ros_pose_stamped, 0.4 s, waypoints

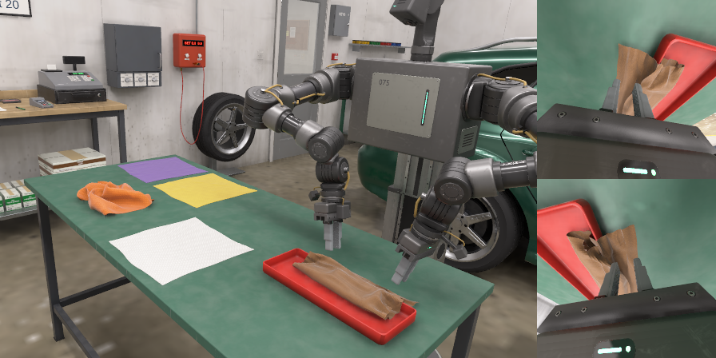R 412 9 862, 14 24 -96, -99 1 -15, 26. L 414 217 860, 15 -25 -96, 99 -1 15, 23. Base. Camera 1288 619 1389, -67 -67 -31, -72 69 5
right_pose: {position: {x: 0.4117, y: 0.0091, z: 0.8621}, orientation: {x: -0.704, y: 0.696, z: 0.034, w: 0.137}}
right_gripper: {position: 0.0256}
left_pose: {position: {x: 0.4141, y: 0.2174, z: 0.8598}, orientation: {x: 0.710, y: 0.689, z: -0.034, w: 0.142}}
left_gripper: {position: 0.0233}
base: {forward: 0.0000, left: 0.0000, turn_left: 0.000}

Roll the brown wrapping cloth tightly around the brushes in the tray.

right_pose: {position: {x: 0.4114, y: -0.0095, z: 0.8777}, orientation: {x: -0.701, y: 0.707, z: 0.060, w: 0.065}}
right_gripper: {position: 0.0257}
left_pose: {position: {x: 0.4117, y: 0.2311, z: 0.8764}, orientation: {x: 0.707, y: 0.701, z: -0.061, w: 0.064}}
left_gripper: {position: 0.0277}
base: {forward: -0.0001, left: 0.0000, turn_left: 0.000}
